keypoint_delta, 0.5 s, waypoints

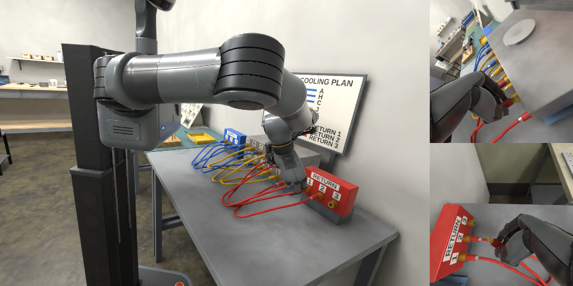R 297 314 628, 36 75 56, 18 53 -83, 9, tips 18 37 122, 25 63 124, 6 62 124, -14 43 57. L 283 330 817, 1 99 -12, 51 -11 -85, 9, tips 16 -32 124, 24 -58 126, 6 -56 125, -13 -42 56. Base. Camera 1279, 2 30 95, 100 -8 0

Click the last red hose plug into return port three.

R500500500502505492498495508t504528487i499484494m500486494r500500500 L511500509499498499508498484t506463483i498520491m500517491r500500500 B500500500
